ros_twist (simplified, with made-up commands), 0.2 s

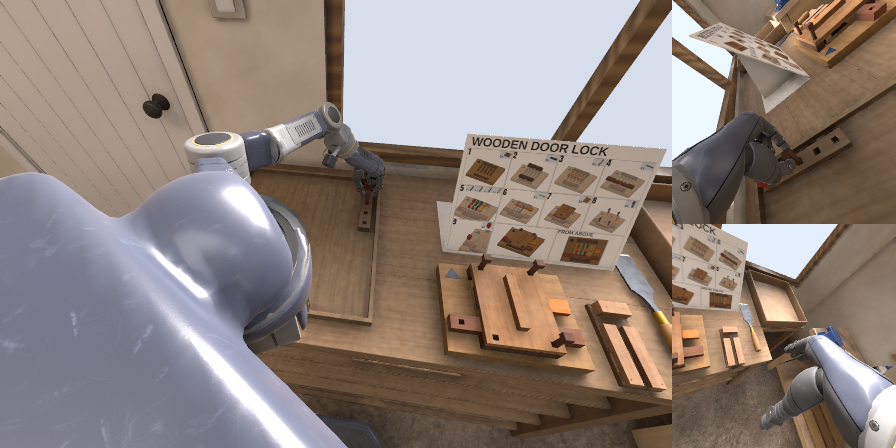R 530 -238 330, 0 0 -100, 100 0 0, 96, tips 15 -12 123, 21 106 124, 4 106 125, -13 107 122, -28 104 102. L 509 497 74, 4 -3 -100, -71 70 -6, 4, tips 15 -33 124, 16 -60 125, 7 -44 71, -10 -40 63, -21 -40 57. Base. Head 54 49. Camera 80 64 643, 38 52 -76, 81 -59 0

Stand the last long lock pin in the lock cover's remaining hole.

right_twist: {linear: {x: 0.000, y: 0.000, z: 0.000}, angular: {x: 0.00, y: 0.00, z: 0.00}}
right_gripper: {position: 0.096}
right_thumb: {thumb_x: 0.000, thumb_y: 0.000, thumb_z: 0.000}
right_index: {index_x: 0.000, index_y: 0.000, index_z: 0.000}
right_middle: {middle_x: 0.000, middle_y: 0.000, middle_z: 0.000}
right_ring: {ring_x: 0.000, ring_y: 0.000, ring_z: 0.000}
right_little: {little_x: 0.000, little_y: 0.000, little_z: 0.000}
left_twist: {linear: {x: -0.001, y: -0.012, z: 0.084}, angular: {x: 0.01, y: -0.01, z: -0.07}}
left_gripper: {position: 0.000}
left_thumb: {thumb_x: 0.000, thumb_y: 0.000, thumb_z: 0.000}
left_index: {index_x: 0.000, index_y: 0.000, index_z: 0.000}
left_middle: {middle_x: 0.000, middle_y: 0.000, middle_z: -0.006}
left_ring: {ring_x: 0.000, ring_y: 0.000, ring_z: -0.006}
left_little: {little_x: -0.001, little_y: 0.000, little_z: -0.005}
cmd_vel: {linear: {x: 0.000, y: 0.000}, angular: {z: 0.00}}
head: {pan: 0.00, tilt: 0.00}
